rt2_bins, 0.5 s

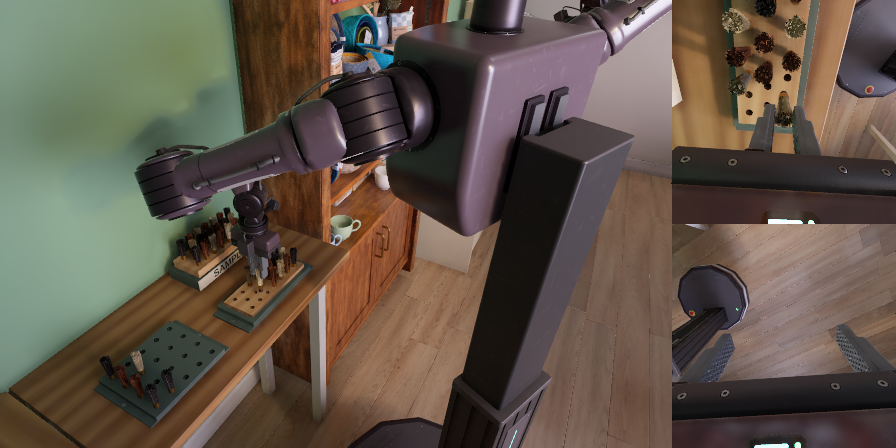R 193 -590 490, 0 0 -100, 0 -100 0, 110. L 437 223 114, 0 0 -100, -92 -39 0, 18. Base. Camera -357 597 839, 65 -51 -56, -61 -79 1

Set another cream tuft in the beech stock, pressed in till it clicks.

0 128 128 128 128 128 128 0 131 115 122 128 128 128 255 128 128 128
